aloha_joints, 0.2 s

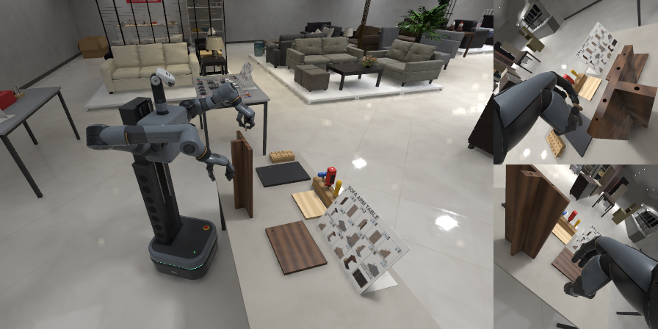R joints 27 125 -15 117 136 -51 -18, 496 -343 1157, 2 0 -100, 82 58 2, 45, tips 17 16 124, 26 78 124, 6 78 124, -15 78 121. L joints 86 56 -49 123 73 -102 77, 515 42 1206, -1 1 -100, -100 4 1, 0, tips 18 -36 107, 25 -55 109, 6 -45 65, -13 -42 58. Torso joints 647. Base. Camera 831 -1157 1799, -21 80 -56, 97 25 -1
[1.499, 0.977, -0.855, 2.141, 1.278, -1.775, 1.350, 0.00, 0.018, -0.036, 0.107, 0.025, -0.055, 0.109, 0.006, -0.045, 0.065, -0.013, -0.042, 0.058, 0.464, 2.183, -0.256, 2.040, 2.380, -0.889, -0.314, 0.47, 0.017, 0.016, 0.124, 0.026, 0.078, 0.124, 0.006, 0.078, 0.124, -0.015, 0.078, 0.121, 0.647, 0.000, 0.000, 0.000]

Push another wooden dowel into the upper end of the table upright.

[1.618, 0.915, -0.939, 2.097, 1.315, -1.757, 1.424, 0.00, 0.018, -0.039, 0.106, 0.025, -0.051, 0.106, 0.006, -0.045, 0.065, -0.013, -0.042, 0.059, 0.463, 2.183, -0.253, 2.041, 2.378, -0.889, -0.312, 0.47, 0.017, 0.015, 0.124, 0.027, 0.077, 0.124, 0.006, 0.078, 0.124, -0.015, 0.078, 0.121, 0.647, 0.000, 0.000, 0.000]
